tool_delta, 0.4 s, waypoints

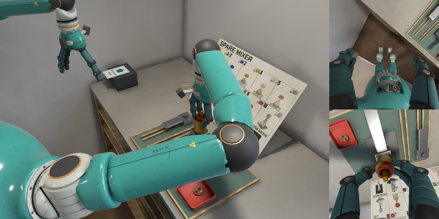R 104 547 636, 0 100 0, -29 0 96, 32, tips 0 -24 145, 12 24 146, -12 25 146. L -290 432 753, 0 100 0, 89 0 -45, 126, tips 0 75 145, 12 -74 147, -12 -74 147. Base. Camera 714, -2 62 78, 100 3 0

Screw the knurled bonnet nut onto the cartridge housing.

R501500501500499604485t500533484i500472489m500471488 L501500501500500500500
